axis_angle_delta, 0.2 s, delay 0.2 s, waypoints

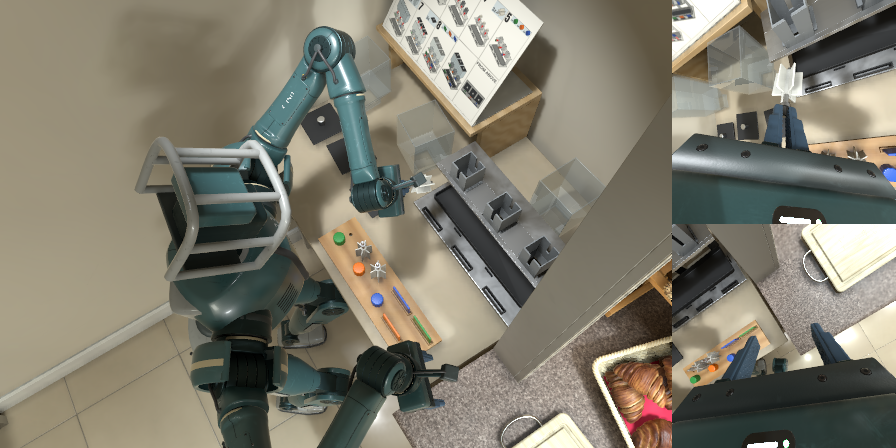R 408 -238 332, 42 6 -90, 17 -99 1, 72. L 384 221 243, 36 51 -79, 6 -85 -52, 7. Base. Camera 342 -406 1392, -9 42 -90, 99 -1 -11

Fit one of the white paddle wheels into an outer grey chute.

right position: 0.0 0.0 0.0
left position: 3.8 0.6 2.5; rotation: -0.24 -0.91 0.33 17.3; gripper: 0.0
base: 0.0 0.1 0.0
